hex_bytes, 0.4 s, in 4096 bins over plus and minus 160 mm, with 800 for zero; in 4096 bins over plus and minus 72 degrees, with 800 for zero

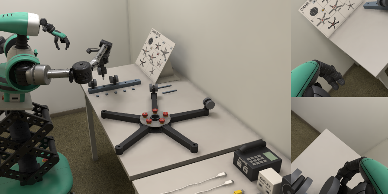R -305 813 1958, 0 100 1, -37 -1 93, 41, tips 15 19 124, 24 76 125, 6 75 125, -10 42 56, -22 42 51. L -627 771 2288, 0 100 1, -99 0 -12, 38, tips 15 -20 124, 24 -74 126, 6 -73 126, -10 -40 66, -22 -39 60. Base. Camera 954, -1 46 89, 100 3 0

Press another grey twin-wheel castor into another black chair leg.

9124747FE8007FE6D6BA48008008008008008008008008008008008008008008008008008008008008009A5800800800800800800800800800800800800800800800800800800
